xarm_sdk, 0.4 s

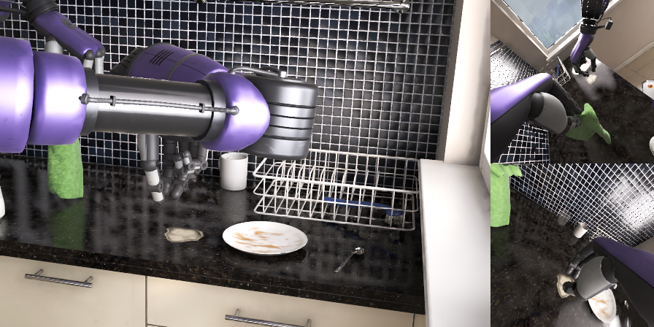R 634 196 112, 0 1 -100, 84 54 1, 24, tips 26 57 218, 41 107 219, 11 107 219, -17 71 116, -37 68 104. L 530 522 266, -1 0 -100, -71 71 1, 0, tips 25 -63 218, 42 -88 220, 11 -91 220, -18 -75 98, -39 -73 89. Camera -12 -1170 614, 52 81 -27, 85 -53 4
right.set_servo_cartesian([634.2, 196.5, 111.6, 179.5, -0.4, 123.0])
right.set_gripper_position(120)
right.move_thumb(26.3, 57.1, 217.8)
right.move_index(41.1, 107.3, 219.1)
right.move_middle(11.0, 106.6, 218.9)
right.move_ring(-17.2, 70.6, 115.7)
right.move_little(-37.5, 68.1, 104.2)
left.set_servo_cartesian([529.6, 522.2, 266.2, 179.6, -0.2, -134.9])
left.set_gripper_position(1)
left.move_thumb(25.4, -62.7, 217.6)
left.move_index(42.0, -87.7, 219.8)
left.move_middle(11.2, -90.5, 219.8)
left.move_ring(-17.5, -75.3, 98.0)
left.move_little(-38.6, -73.5, 89.2)

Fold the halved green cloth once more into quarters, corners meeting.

right.move_thumb(26.5, 57.1, 217.8)
right.move_ring(-17.2, 70.6, 115.9)
right.move_little(-36.4, 68.3, 104.6)
left.set_servo_cartesian([532.6, 518.8, 264.3, 179.6, -0.2, -135.0])
left.set_gripper_position(0)
left.move_thumb(28.0, -86.8, 209.8)
left.move_index(38.6, -76.5, 215.5)
left.move_middle(10.4, -78.8, 213.7)
left.move_ring(-18.1, -74.9, 97.7)
left.move_little(-37.7, -72.7, 89.5)
